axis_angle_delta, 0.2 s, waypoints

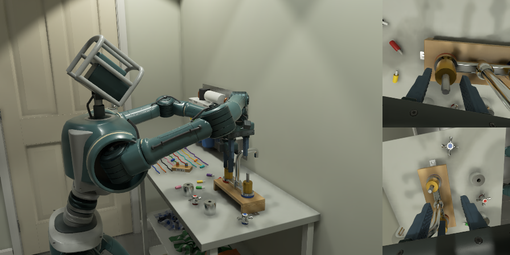R 520 -89 1031, -1 -1 -100, -100 -7 1, 50. L 557 66 918, -1 0 -100, -14 -99 0, 50. Base. Camera -88 -1172 1444, 35 91 -24, 93 -37 -3

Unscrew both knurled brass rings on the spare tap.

right position: 3.3 -0.3 -4.3; rotation: -0.01 -0.10 -0.99 7.0
left position: 0.1 0.0 -2.1; rotation: -0.05 -0.17 -0.98 3.8
base: 0.0 0.0 0.0
